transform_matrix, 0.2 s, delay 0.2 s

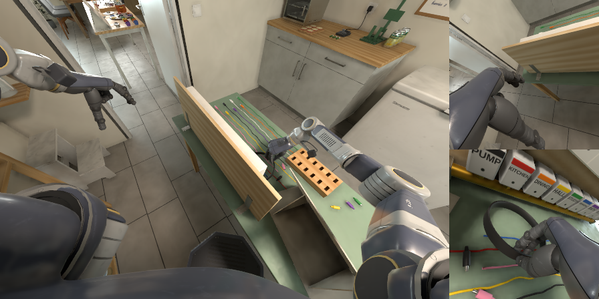R 538 -165 828, 0 0 -100, -22 98 0, 0, tips 14 40 124, 28 51 125, 7 55 126, -10 42 57, -22 41 52. L 402 381 1172, 0 0 -100, -98 18 0, 96, tips 15 12 123, 23 -106 124, 6 -106 125, -10 -40 66, -21 -39 60. Base. Camera 106 12 1469, 58 9 -81, 15 -99 0
right matrix: -0.976 -0.217 -0.001 0.538 -0.217 0.976 0.001 -0.165 0.000 0.001 -1.000 0.828; gripper: 0.000; thumb: 0.014 0.040 0.124; index: 0.028 0.051 0.125; middle: 0.007 0.055 0.126; ring: -0.010 0.042 0.057; little: -0.022 0.041 0.052
left matrix: -0.175 -0.985 -0.003 0.402 -0.985 0.175 -0.002 0.381 0.002 0.002 -1.000 1.172; gripper: 0.096; thumb: 0.015 0.012 0.123; index: 0.023 -0.106 0.124; middle: 0.006 -0.106 0.125; ring: -0.010 -0.040 0.066; little: -0.021 -0.039 0.060
base: 0.000 0.000 0.000

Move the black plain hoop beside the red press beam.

right matrix: -0.976 -0.218 -0.005 0.541 -0.218 0.976 0.003 -0.168 0.004 0.004 -1.000 0.890; thumb: 0.021 0.076 0.104; index: 0.019 0.036 0.117; middle: 0.005 0.034 0.113; ring: -0.010 0.044 0.055; little: -0.022 0.042 0.051
left matrix: -0.175 -0.985 -0.003 0.402 -0.985 0.175 -0.001 0.381 0.001 0.002 -1.000 1.172
